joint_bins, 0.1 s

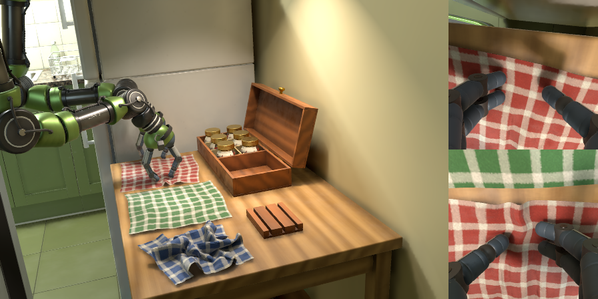R joints -41 -3 96 -24 -61 -140, 419 25 26, -1 0 -100, -99 -12 1, 29, tips 0 -24 145, 12 21 147, -12 23 146. L joints -6 -20 111 -11 -53 -164, 398 203 25, -2 0 -100, 99 12 -2, 38, tips 0 29 144, 12 -26 147, -12 -27 148. Torso joints 705. Base. Camera 423 -1239 522, 14 93 -33, 98 -17 -7

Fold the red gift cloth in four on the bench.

128 128 128 128 128 128 83 128 128 128 128 128 128 128 128 128 128 128 128 128 128 128 93 128 127 129 128 129 128 128 129 128 128 128 128 128
